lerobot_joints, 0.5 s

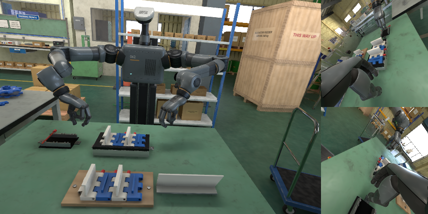R joints 58 75 -58 95 120 -63 -70, 581 -250 86, 12 1 -99, -1 100 0, 25, tips 17 26 123, 25 68 125, 6 68 125, -13 40 66. L joints 64 76 -69 117 88 -43 0, 565 149 100, 0 0 -100, -58 81 0, 29, tips 17 -24 123, 26 -70 125, 6 -69 125, -13 -40 66. Torso joints 643. Base. Camera 1299 60 458, -93 6 -36, 4 100 8
{"right_j1.pos": 57.8, "right_j2.pos": 74.8, "right_j3.pos": -58.1, "right_j4.pos": 95.0, "right_j5.pos": 119.8, "right_j6.pos": -62.9, "right_j7.pos": -69.6, "right_grip.pos": 26, "right_thumb_x.pos": 16.8, "right_thumb_y.pos": 26.3, "right_thumb_z.pos": 123.4, "right_index_x.pos": 25.4, "right_index_y.pos": 67.7, "right_index_z.pos": 124.8, "right_middle_x.pos": 5.6, "right_middle_y.pos": 67.8, "right_middle_z.pos": 124.9, "right_ring_x.pos": -13.1, "right_ring_y.pos": 40.3, "right_ring_z.pos": 66.2, "left_j1.pos": 64.3, "left_j2.pos": 76.2, "left_j3.pos": -69.4, "left_j4.pos": 116.7, "left_j5.pos": 87.6, "left_j6.pos": -43.4, "left_j7.pos": 0.0, "left_grip.pos": 31, "left_thumb_x.pos": 17.1, "left_thumb_y.pos": -23.6, "left_thumb_z.pos": 123.4, "left_index_x.pos": 25.6, "left_index_y.pos": -69.6, "left_index_z.pos": 124.8, "left_middle_x.pos": 5.6, "left_middle_y.pos": -69.3, "left_middle_z.pos": 124.6, "left_ring_x.pos": -13.1, "left_ring_y.pos": -40.1, "left_ring_z.pos": 66.5, "t1.pos": 643.3, "forward.pos": 0.0, "left.pos": 0.0, "turn_left.pos": 0.0}

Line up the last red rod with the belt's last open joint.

{"right_j1.pos": 59.5, "right_j2.pos": 67.9, "right_j3.pos": -57.4, "right_j4.pos": 67.5, "right_j5.pos": 123.6, "right_j6.pos": -80.4, "right_j7.pos": -84.3, "right_grip.pos": 26, "right_thumb_x.pos": 16.6, "right_thumb_y.pos": 26.0, "right_thumb_z.pos": 123.4, "right_index_x.pos": 25.4, "right_index_y.pos": 67.3, "right_index_z.pos": 124.8, "right_middle_x.pos": 5.6, "right_middle_y.pos": 67.6, "right_middle_z.pos": 124.9, "right_ring_x.pos": -13.3, "right_ring_y.pos": 40.2, "right_ring_z.pos": 66.0, "left_j1.pos": 64.4, "left_j2.pos": 76.4, "left_j3.pos": -69.3, "left_j4.pos": 116.8, "left_j5.pos": 87.8, "left_j6.pos": -43.6, "left_j7.pos": 0.0, "left_grip.pos": 31, "left_thumb_x.pos": 17.1, "left_thumb_y.pos": -23.4, "left_thumb_z.pos": 124.1, "left_index_x.pos": 26.1, "left_index_y.pos": -70.4, "left_index_z.pos": 124.7, "left_middle_x.pos": 5.6, "left_middle_y.pos": -69.4, "left_middle_z.pos": 124.7, "left_ring_x.pos": -13.2, "left_ring_y.pos": -40.1, "left_ring_z.pos": 65.9, "t1.pos": 642.0, "forward.pos": 0.2, "left.pos": 0.0, "turn_left.pos": 0.0}
